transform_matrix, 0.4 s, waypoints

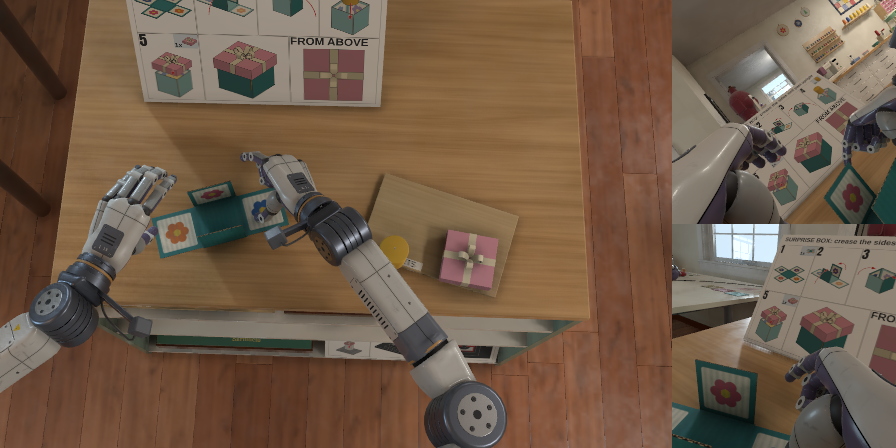R 766 -1 757, 13 61 -78, 92 21 32, 62, tips 12 -7 122, 15 95 126, 6 44 74, -10 40 66, -21 39 60. L 694 128 857, 62 -27 -74, -66 32 -68, 82, tips 15 2 124, 21 -96 126, 4 -96 126, -13 -96 121, -28 -96 106. Base. Camera 330 -146 2023, 28 0 -96, 2 -100 1
right matrix: -0.361 0.924 0.128 0.766 0.763 0.214 0.610 -0.001 0.536 0.318 -0.782 0.757; gripper: 0.062; thumb: 0.012 -0.007 0.122; index: 0.015 0.095 0.126; middle: 0.006 0.044 0.074; ring: -0.010 0.040 0.066; little: -0.021 0.039 0.060
left matrix: -0.419 -0.663 0.620 0.694 -0.908 0.322 -0.270 0.128 -0.021 -0.676 -0.737 0.857; gripper: 0.082; thumb: 0.015 0.002 0.124; index: 0.021 -0.096 0.126; middle: 0.004 -0.096 0.126; ring: -0.013 -0.096 0.121; little: -0.028 -0.096 0.106
base: 0.000 0.000 0.000

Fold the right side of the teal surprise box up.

right matrix: -0.072 0.985 0.160 0.759 0.756 -0.051 0.652 0.011 0.650 0.167 -0.741 0.747; gripper: 0.056; thumb: 0.015 -0.002 0.125; index: 0.015 0.096 0.125; ring: -0.010 0.041 0.066
left matrix: -0.596 -0.584 0.551 0.695 -0.802 0.457 -0.384 0.149 -0.027 -0.671 -0.741 0.787; little: -0.028 -0.097 0.106
